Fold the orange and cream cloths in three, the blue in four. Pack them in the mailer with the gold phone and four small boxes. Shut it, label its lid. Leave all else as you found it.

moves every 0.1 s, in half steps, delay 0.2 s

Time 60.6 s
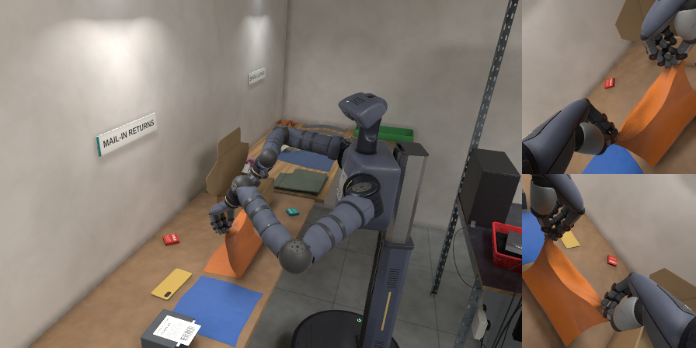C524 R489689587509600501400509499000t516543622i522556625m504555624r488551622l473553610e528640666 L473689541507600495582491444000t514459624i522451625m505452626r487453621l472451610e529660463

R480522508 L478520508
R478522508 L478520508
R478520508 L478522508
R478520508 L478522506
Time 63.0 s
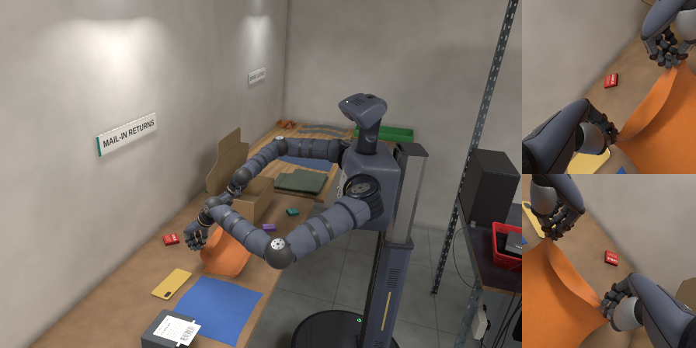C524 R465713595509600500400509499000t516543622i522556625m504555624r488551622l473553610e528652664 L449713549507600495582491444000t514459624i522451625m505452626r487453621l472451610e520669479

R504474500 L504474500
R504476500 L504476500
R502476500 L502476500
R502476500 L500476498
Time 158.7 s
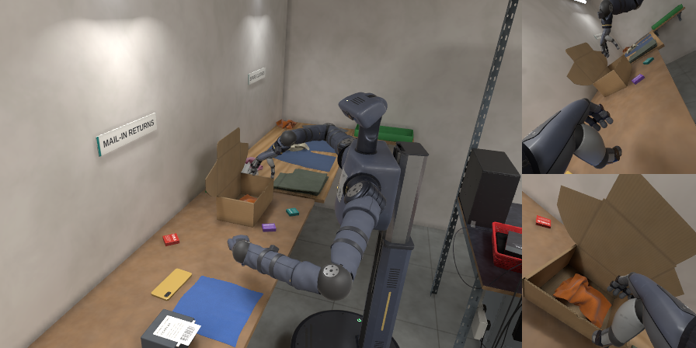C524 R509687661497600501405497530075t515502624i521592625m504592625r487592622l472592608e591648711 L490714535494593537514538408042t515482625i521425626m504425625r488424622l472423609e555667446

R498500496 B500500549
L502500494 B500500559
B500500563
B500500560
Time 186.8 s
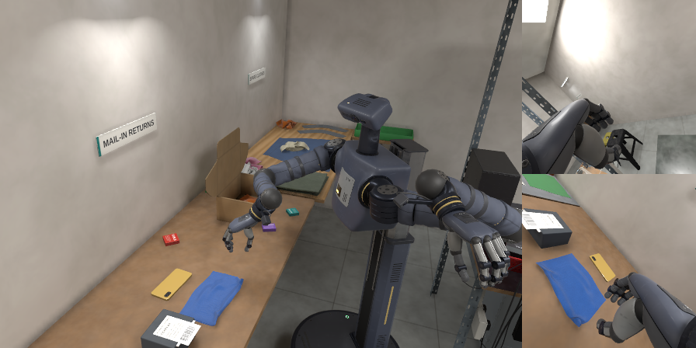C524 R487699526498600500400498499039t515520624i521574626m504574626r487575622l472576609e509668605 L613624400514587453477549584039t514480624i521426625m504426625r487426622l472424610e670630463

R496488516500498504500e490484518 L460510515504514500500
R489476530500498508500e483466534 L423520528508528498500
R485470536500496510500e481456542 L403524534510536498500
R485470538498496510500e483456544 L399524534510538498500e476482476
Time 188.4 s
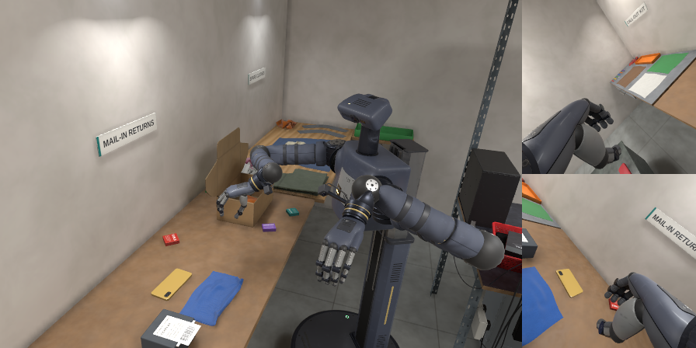C524 R476677553470596497405470491039t515520624i521574626m504574626r487575622l472576609e505652636 L539643425484596479560526576041t515481624i521425625m504425625r487425622l472423610e634634436

R501482542498496514500 L468514589504530494500t500505500i500496500m500496500r500496500l500496500
R501482540498496514500 L468516591504530494500
R499486540498496512500 L466518589504530494500t500506500i500494500m500494500r500494500l500494500
R499486538498496512500 L464518587504532494500t500503500i500497500m500497500r500497500l501497500
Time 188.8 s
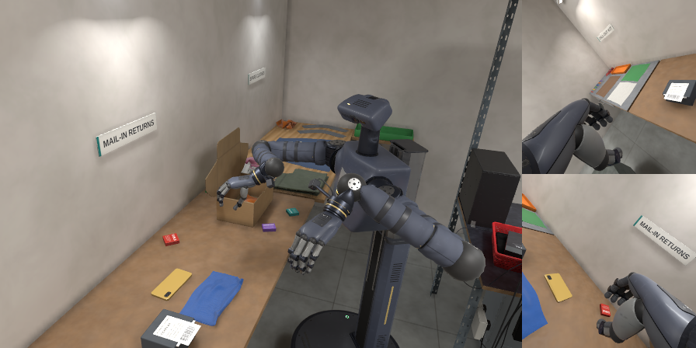C524 R476673562461592495409460489039t515520624i521574626m504574626r487575622l472576609e507650646 L530647444484598486577521561051t515486624i521420625m504420625r487420622l472417610e622639432

R499484540498496512500 L464518589504532494500t500507500i500493500m500493500r500493500l501497500e424524492
R501484540498498512500 L466516589504530494500t500503500i500497500m500497500r500497500l500498500e418522494
R501486542498498512500 L466518589504530492500t500507500i500493500m500493500r500493500l500496499e414524500
R501486540498496514500 L466518589506532492500t500503500i500497500m500497500r500497500
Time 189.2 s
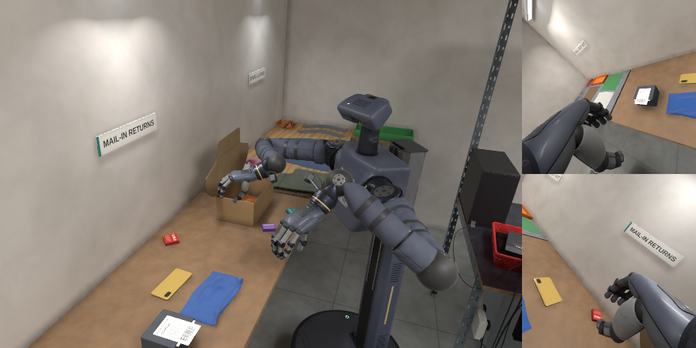C524 R475669570453588493413452487039t515520624i521574626m504574626r487575622l472576609e511650657 L522651463486599492590516542064t515492624i521414625m504414625r487413622l473413610e606644430

R499484540498496514500 L464516589506532494500t500508500i500493500m500493500r500492500l500493497
R499486536498496512500 L468516583504528494500m500495500
R500490522 L481510552502518496500l500495498
R500496508500500502500 L492502518
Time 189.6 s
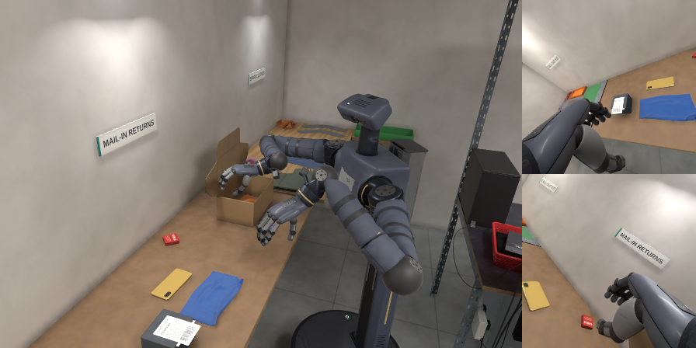C524 R475666578445583490419444485039t515520624i521574626m504574626r487575622l472576609e516650668 L515655482491600498597509520077t515499624i522407626m504407625r487406622l472406607e587649433

hold
L502500496
hold
hold
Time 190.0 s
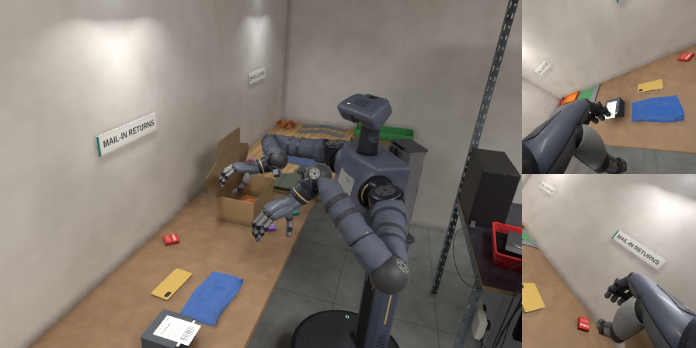C524 R475665579444582490419443485039t515520624i521574626m504574626r487575622l472576609e517650669 L514655485491600498598509517080t515501624i522406625m504406625r487405622l472404606e584650433

Re500512498
Re502544496
Re504568490
Re506576484
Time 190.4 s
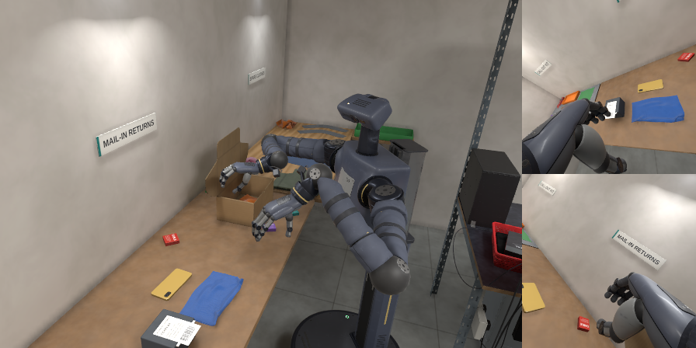C524 R475665579444582490419443485039t515520624i521574626m504574626r487575622l472576609e517651668 L514655485491600499598509518080t515501624i522406625m504406625r487405622l472404606e584650433

Re508578478
Re509576474
Re511576468
Re513574462
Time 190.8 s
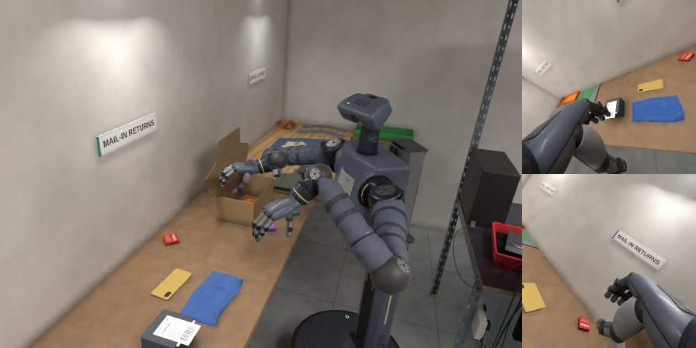C524 R475665579444582490419443485039t515520624i521574626m504574626r487575622l472576609e518666665 L514655485491600499598509518080t515501624i522406625m504406625r487405622l472404606e585650433

Re517576456
Re521576450
Re525574443
Re529572437
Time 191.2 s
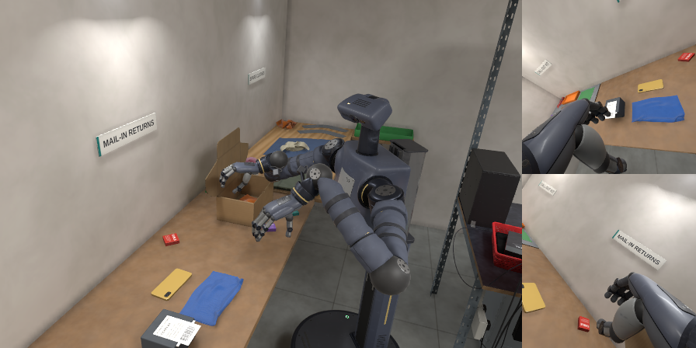C524 R475665579444582490419443485039t515520624i521574626m504574626r487575622l472576609e522687654 L514655485491600499598509518080t515501624i522406625m504406625r487405622l472404606e584650433

Re525554447
hold
hold
hold
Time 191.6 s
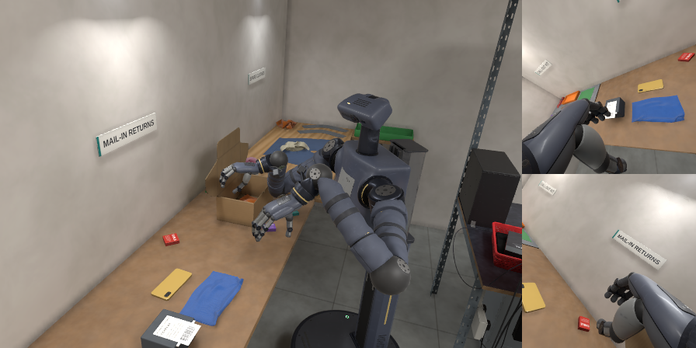C524 R475665579444582490419443485039t515520624i521574626m504574626r487575622l472576609e527697644 L514655484491600499598509518080t515501624i522406625m504406625r487405622l472404606e585650433

B500500497
B500500486
B500500469
R500500504 L498500504 B500500458
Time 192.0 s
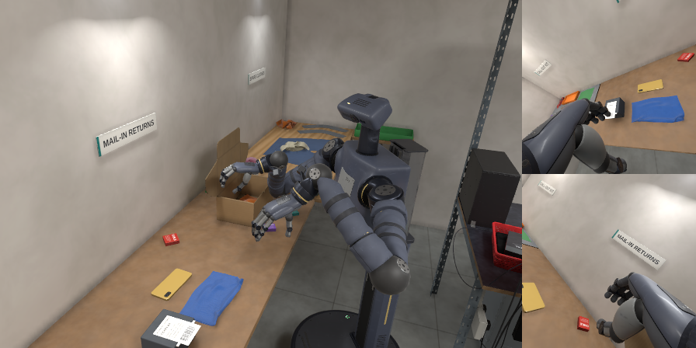C524 R475665581444582491419443487039t515520624i521574626m504574626r487575622l472576609e528697645 L513655486491600499598509516080t515501624i522406625m504406625r487405622l472404606e583650433

B500500461
B500500477
hold
L504500492 B500500500
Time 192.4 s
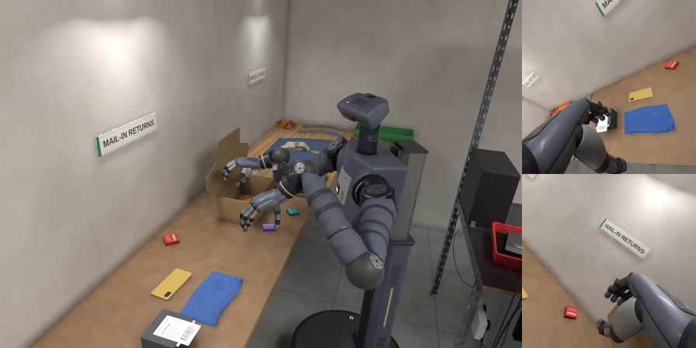C524 R477665597443582497418443495039t515520624i521574626m504574626r487575622l472576609e536697654 L504655498491600499599509506080t515501624i522406625m504406625r487405622l472404606e568650438

B500500499
B500500496
R498502502 B500500493
B500500491
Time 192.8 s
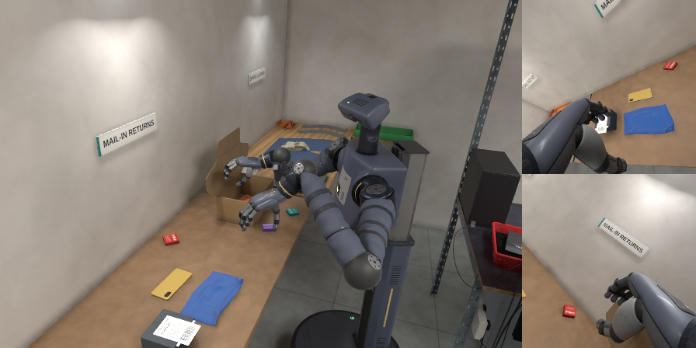C524 R477665596443582497418443495039t515520624i521574626m504574626r487575622l472576609e536697654 L505655497491600500599509506080t515501624i522406625m504406625r487405622l472404606e568650438

B500500491
B500500490
B500500488
R500500502 B500500487
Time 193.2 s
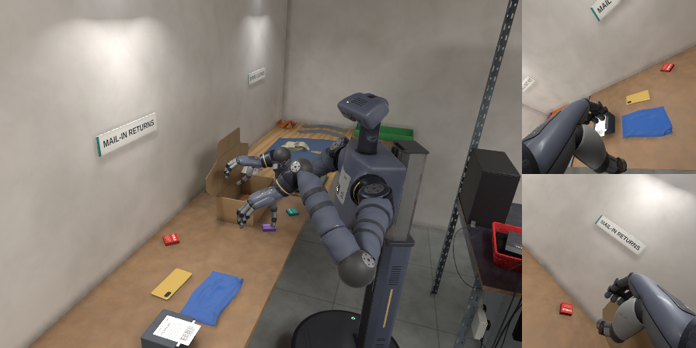C524 R477665599443582498418443497039t515520624i521574626m504574626r487575622l472576609e538697656 L503655500491600500600509503080t515501624i522406625m504406625r487405622l472404606e565650439

B500500486
B500500486
B500500485
B500500484
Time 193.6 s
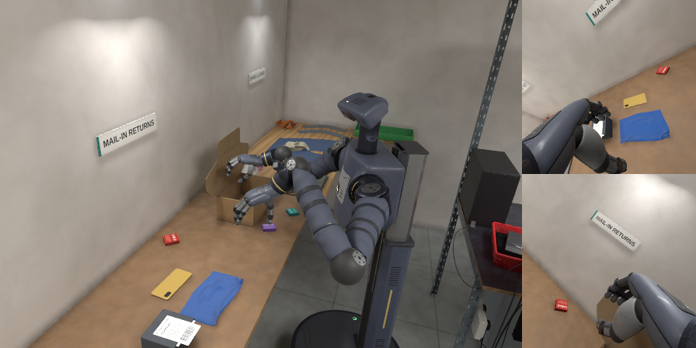C524 R479665605443582501418443501039t515520624i521574626m504574626r487575622l472576609e541697659 L500655504491600500600509499080t515501624i522406625m504406625r487405622l472404606e560650440

B500500483
B500500482
B500500482
B500500482
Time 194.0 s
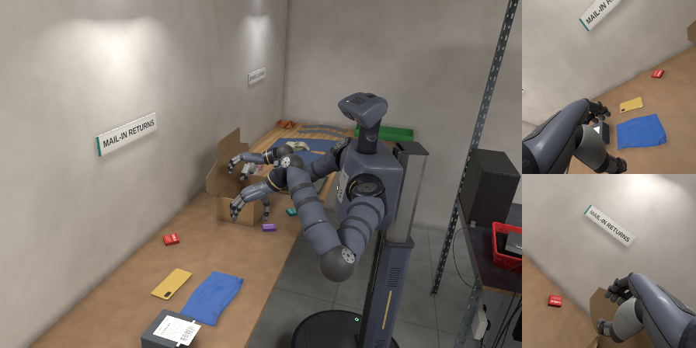C524 R480665611443582503418443505039t515520624i521574626m504574626r487575622l472576609e546697662 L497655510491600501599509494080t515501624i522406625m504406625r487405622l472404606e554650443

B500500483
B500500483
B500500483
B500500483
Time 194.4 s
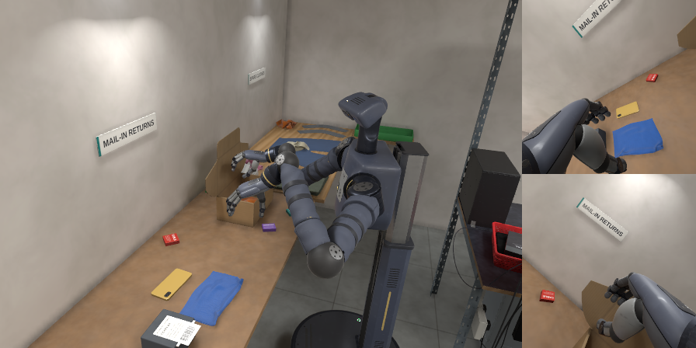C524 R483665619443582506418443509039t515520624i521574626m504574626r487575622l472576609e551697666 L494655516491600501599509489080t515501624i522406625m504406625r487405622l472404606e547650447

B500500483
B500500484
B500500485
B500500486
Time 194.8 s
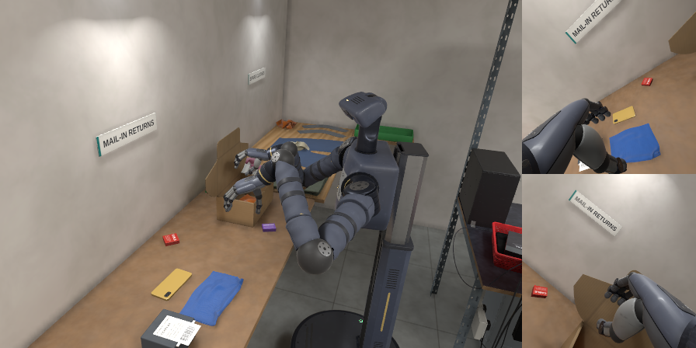C524 R485665625444582509419443513039t515520624i521574626m504574626r487575622l472576609e556697669 L491655523491600502598509484080t515501624i522406625m504406625r487405622l472404606e541650450

B500500486
B500500487
B500500489
B500500491
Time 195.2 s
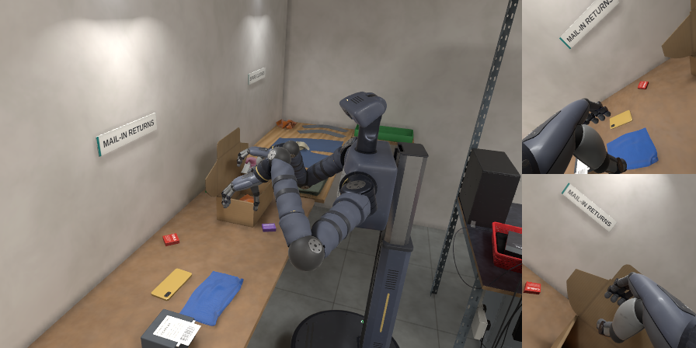C524 R488665631444582512420443517039t515520624i521574626m504574626r487575622l472576609e561697672 L489655528491600502597509479080t515501624i522406625m504406625r487405622l472404606e534650454

B500500492
B500500493
B500500494
B500500496
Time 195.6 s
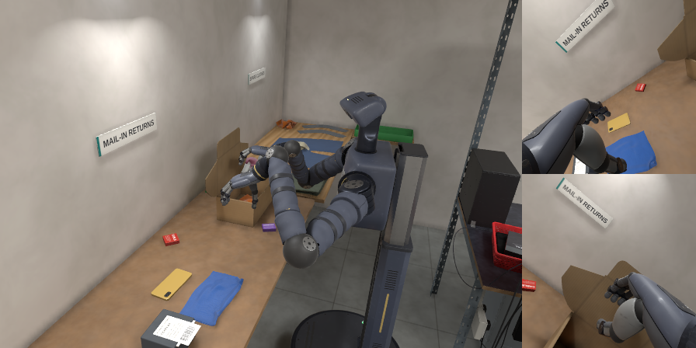C524 R490665634445582513420443519039t515520624i521574626m504574626r487575622l472576609e563697673 L488655531491600502597509477080t515501624i522406625m504406625r487405622l472404606e532650456

B500500497
hold
hold
hold
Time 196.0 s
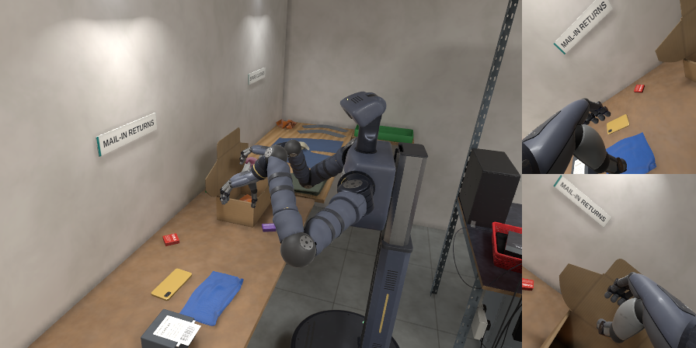C524 R490665636445582514420443520039t515520624i521574626m504574626r487575622l472576609e565697673 L487655533491600502597509476080t515501624i522406625m504406625r487405622l472404606e530650457

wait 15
B500500502
B500500509
B500500519
B500500530
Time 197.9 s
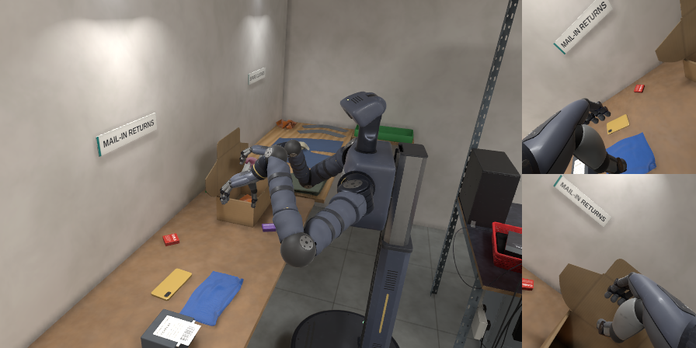C524 R490665635445582514420443520039t515520624i521574626m504574626r487575622l472576609e564697673 L488655532491600502597509476080t515501624i522406625m504406625r487405622l472404606e531650456

R500500496 L500500496 B500500539
L502500496 B500500547
B500500555
R500498498 B500500562
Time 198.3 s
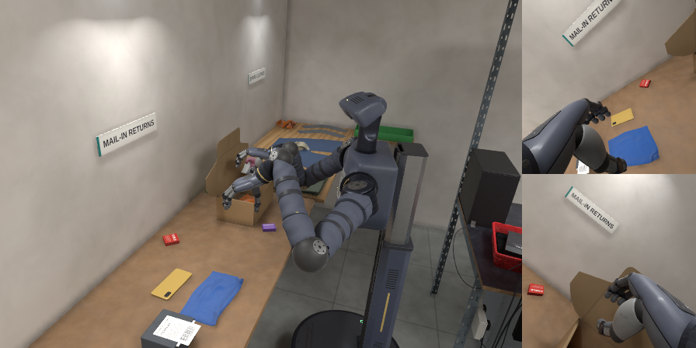C524 R484665623444582508419443512039t515520624i521574626m504574626r487575622l472576609e553697667 L492655520491600501599509485080t515501624i522406625m504406625r487405622l472404606e545650448

B500500568
B500500573
L502500498 B500500577
B500500580
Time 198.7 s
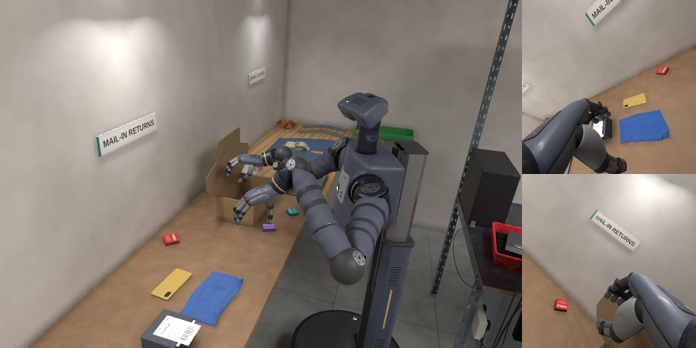C524 R477665597443582497418443496039t515520624i521574626m504574626r487575622l472576609e534697652 L504655498491600500599509505080t515501624i522406625m504406625r487405622l472404606e571650437

B500500581
B500500581
R500500500 B500500579
B500500577
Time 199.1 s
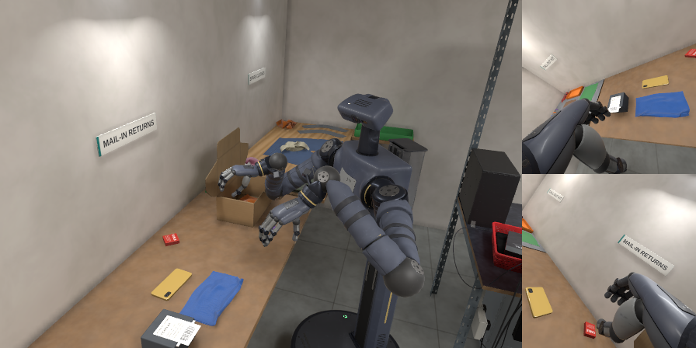C524 R475665563445582484421443477039t515520624i521574626m504574626r487575622l472576609e517697631 L525655474491600498595509528080t515501624i522406625m504406625r487405622l472404606e605650430

B500500574
B500500569
B500500562
R500500502 B500500555
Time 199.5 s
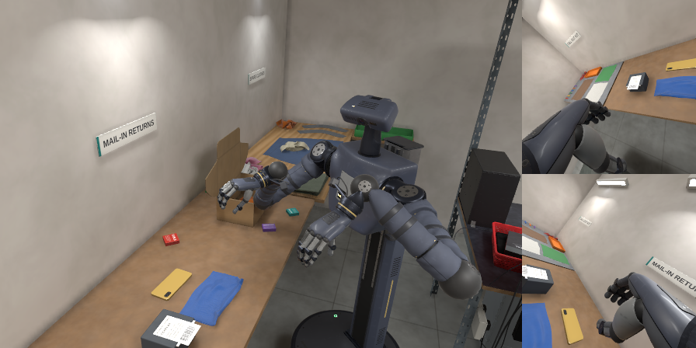C524 R480665532450582472429443459039t515520624i521574626m504574626r487575622l472576609e506697608 L550655456492600496587509549080t515501624i522406625m504406625r487405622l472404606e637650432

B500500548
L498498502 B500500539
B500500530
R498500502 L496500500 B500500520
